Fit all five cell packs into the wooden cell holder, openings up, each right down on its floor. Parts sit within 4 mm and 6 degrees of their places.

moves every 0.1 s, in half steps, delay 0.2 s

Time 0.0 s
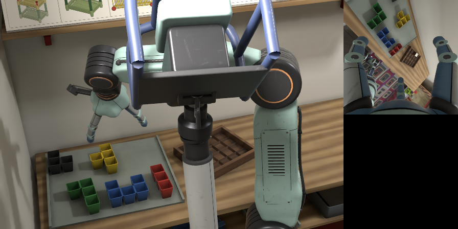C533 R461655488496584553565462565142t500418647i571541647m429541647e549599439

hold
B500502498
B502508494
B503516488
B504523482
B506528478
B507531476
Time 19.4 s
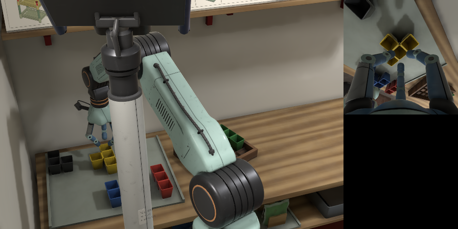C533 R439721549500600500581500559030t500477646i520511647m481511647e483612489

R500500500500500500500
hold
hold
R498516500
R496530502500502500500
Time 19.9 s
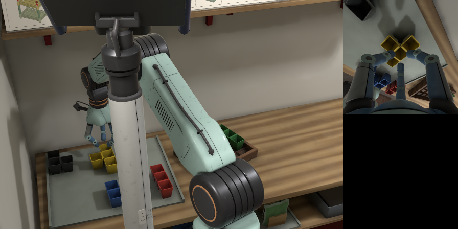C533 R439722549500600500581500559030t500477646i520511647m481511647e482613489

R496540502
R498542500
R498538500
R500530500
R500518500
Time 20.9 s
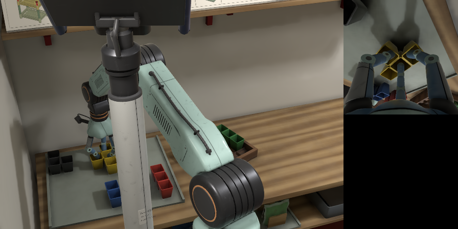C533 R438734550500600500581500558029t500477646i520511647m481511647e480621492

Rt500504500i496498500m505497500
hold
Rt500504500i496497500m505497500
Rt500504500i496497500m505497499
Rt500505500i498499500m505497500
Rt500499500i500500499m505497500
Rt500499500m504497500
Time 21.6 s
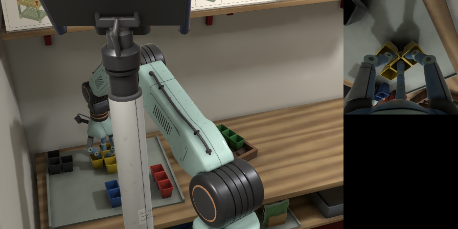C533 R438734550500600500581500558019t500482647i516510647m488507647e480621492

Ri500499499m505497499
Rm505497500
hold
Rt500502499m501500499
Rt500508497i491494496m508496494
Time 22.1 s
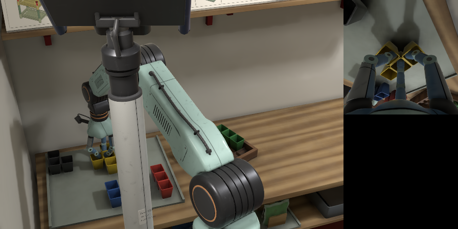C533 R438734550500600500581500558015t500481647i517510647m494504647e480621492

Rt500515493i483490490m515491488
Rt500517491i479487487m519489485
R500492500m518489487
R500480500t500510495i487492493m512493492
R500462500
R500442500m511493492
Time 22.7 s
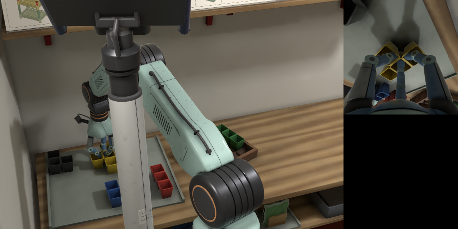C533 R438733550500600500581500558010t500484646i514509645m496503645e480619492

R514432500506492503500t500511495
R536436502515480506500
R555446504521472510500
R561454503530468513500
R561460503536468512500
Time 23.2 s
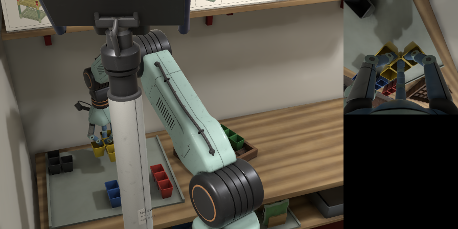C533 R443718550496600507575498566010t500483646i515509645m495503645e488603486

R563460503539468508500
R567462503536466502500
R571464504534462494500
R577470508527460485500
R584476511517460476500t500512494i485491492m512493492
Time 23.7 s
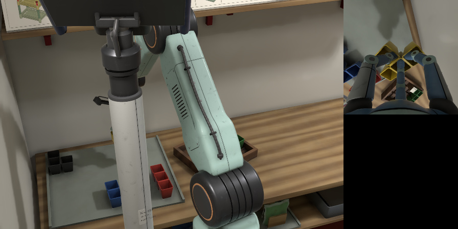C533 R461707552481592536551478583010t500483646i515509645m495503645e502586475

R588484513511458471500t500514493i483490490m514492490
R588492511509458469500t500515493i481489489m516490489
R588494511509458471500t500516492i481488488m517490488
R588498511507458471500
R588502511507458469500
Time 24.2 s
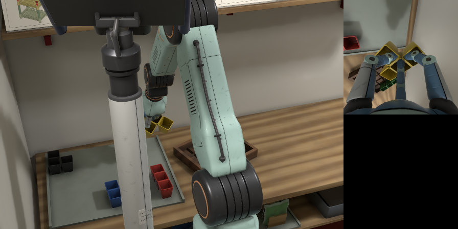C533 R484702555486590542508459591010t500484646i514509645m495503645e512581472

R588504511507458469500
R586508511501460470500
R582512511491460471500
R576516512479462474500
R568520513469464477500
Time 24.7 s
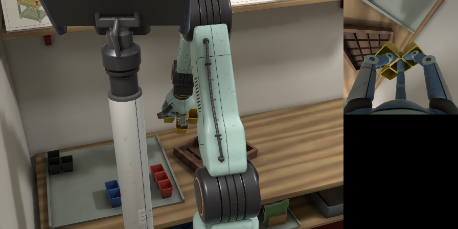C533 R509703558493592539458462582010t500484646i514509645m495503645e519582475

R562526511464466482500
R560530512462468488500
R555534510465470492500
R551540508471472495500
R539542508482478498500
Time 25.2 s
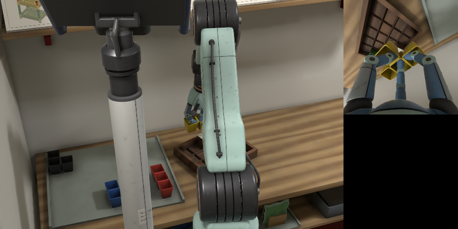C533 R525710560498599510431492572010t500484646i514509645m495503645e526593488

R525538505492486499500t500514493i484490490m513492491
R512526501498492498500t500512494i486491492m511493493
R506514499t500511495m510494494
R502506500
Ri487491492
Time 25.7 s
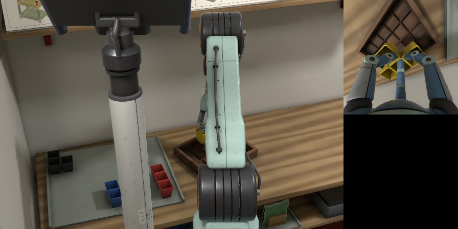C533 R533719561500600498421501561010t500483646i514509645m495503645e529601495

hold
hold
R498510500504498500500
R498522502506494497500
R498536502
R500542500
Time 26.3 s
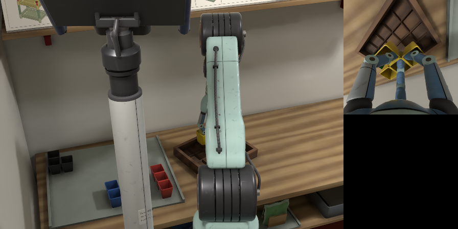C533 R533721561500600500420500560010t500483646i514509645m495503645e528601496

R500542500502500500500
R500540500
R500532500
R500526500
R500518500
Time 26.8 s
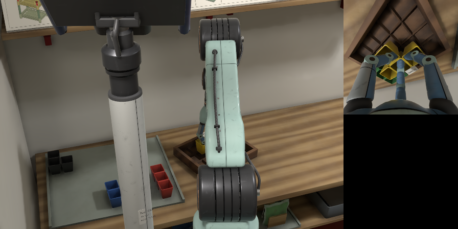C533 R533733561501600501419500559010t500483646i514509645m495503645e528607500

R500510500
R500506500t499513493i486491491m511494493
Rt499514493i484489490m513493492
Rt499516492i482488489m515492490
Rt499516491i481488487m516491489
Rt499512494i485491491m512493492
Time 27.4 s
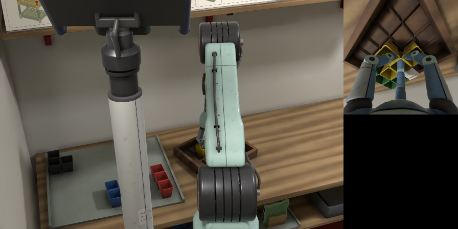C533 R533735562501600501419500559012t500482646i515510645m494503645e528608501

Rt500504499i495497498m504498498
Rt500499500i501500500m499501500
Rt500497500i502501500m498501500
Rm498501500
Rt500499500
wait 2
R500488498t500496500i504502500m493504500
R500472498t500494500i506503501m489507501
R496452500i506503501m489507501
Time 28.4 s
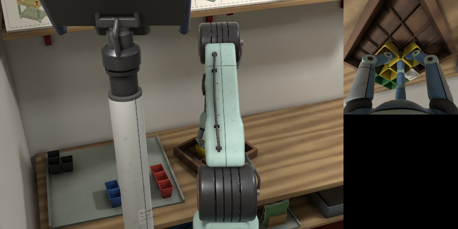C533 R533734561501600501419500559017t500480646i517511645m492505645e528608501

R488438499502498500500t500500501i501500501
R465428494508494499500
R440428488514492500500m498501500
R424438486524490501500i499499500
R418452485531488505500
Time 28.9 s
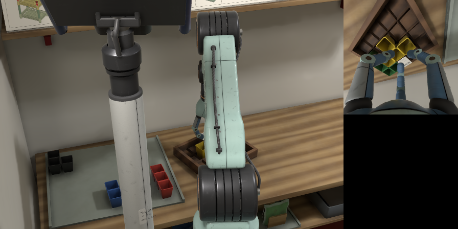C533 R523716560501599510417495555030t500477647i520512646m481511646e525596491

R418464483533488506500
R416470483533488506500
R408474484529486507500
R402476485523484508500
R400482483513484509500
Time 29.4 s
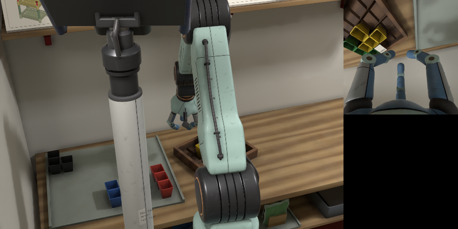C533 R502708557494593536412478542030t500477647i520512646m480512646e516584477

R398486483507486507500
R394486485503484506500
R394490485500484504500
R394494483500484504500
R396496483500484504500
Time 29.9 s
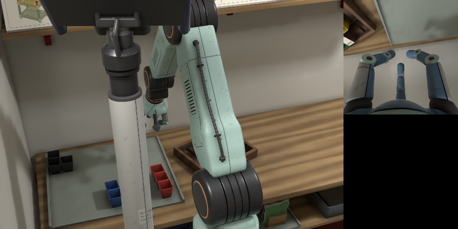C533 R474703553483590541408471527030t500477647i520512646m480512646e507583473

R396498483500484504500
R396502483500484504500
R396508483500484502500
R396514485498486502500
R398522487492486497500
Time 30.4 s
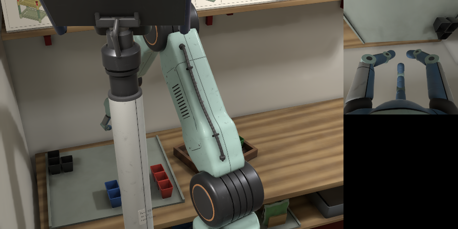C533 R445704548476589538406469513030t500477647i520512646m480512646e496587473

R402530487483486490500
R410532490476486484500
R417530491474488481500
R425530492476490479500
R429534494475490477500
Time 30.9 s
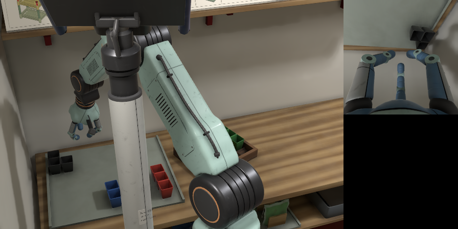C533 R420711544483596520402481506030t500477647i520512646m480512646e480602479

R437540495478492480500
R443544494482492484500
R455530495489494489500
R467514496495496494500
R480506498498496498500
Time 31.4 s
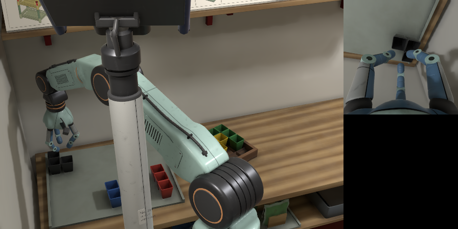C533 R403721541500600500400500500030t500477647i520512646m480512646e465631485

R492504501
hold
hold
hold
R498514500
R494530501
